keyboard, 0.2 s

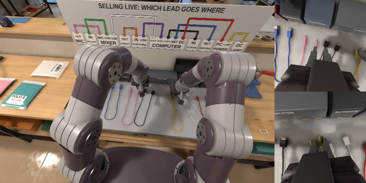R 237 632 477, -2 94 35, 100 0 4, 20. L 20 575 486, 4 94 34, 99 0 -11, 24. Base. Camera 649, 0 79 62, 100 0 0

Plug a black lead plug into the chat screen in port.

R> r3 z5
